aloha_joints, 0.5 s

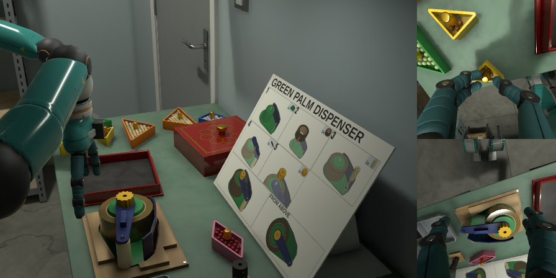R joints 136 45 -72 98 112 -98 -4, 439 4 139, 0 0 -100, 0 100 0, 126, tips 0 -75 146, 12 74 147, -12 74 147. L joints 84 137 -59 131 -67 76 -76, 311 456 57, 1 8 -100, -12 -99 -8, 18, tips 0 19 146, 12 -16 147, -12 -16 147. Torso joints 350. Base. Camera 609 -800 603, 7 90 -42, 100 -8 -1
[1.473, 2.399, -1.030, 2.284, -1.176, 1.323, -1.332, 0.14, 0.000, 0.019, 0.146, 0.012, -0.016, 0.147, -0.012, -0.016, 0.147, 2.375, 0.784, -1.259, 1.714, 1.953, -1.702, -0.073, 1.00, 0.000, -0.075, 0.146, 0.012, 0.074, 0.147, -0.012, 0.074, 0.147, 0.350, 0.000, 0.000, 0.000]

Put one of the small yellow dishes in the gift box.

[1.465, 2.396, -1.045, 2.293, -1.191, 1.300, -1.326, 0.00, 0.000, 0.008, 0.146, 0.012, -0.007, 0.147, -0.012, -0.007, 0.147, 2.375, 0.784, -1.259, 1.714, 1.953, -1.702, -0.073, 1.00, 0.000, -0.075, 0.146, 0.012, 0.074, 0.147, -0.012, 0.074, 0.147, 0.350, 0.000, 0.000, 0.000]
